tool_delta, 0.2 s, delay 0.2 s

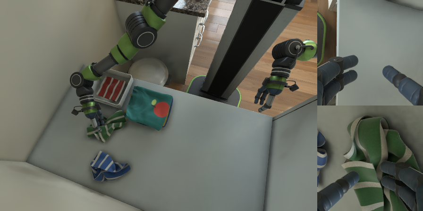R -330 793 213, 12 86 -49, -22 50 84, 29, tips 0 -24 145, 12 22 146, -12 23 147. L 414 704 276, -12 91 -40, -26 -42 -87, 34, tips 0 26 145, 12 -25 147, -12 -25 147. Base. Camera 831, -5 93 37, 100 5 0

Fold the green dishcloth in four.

R500500505500500500494t500504500i500498500m500497499 L500500500500500500501t500500500i500500500m500500500 B500500500
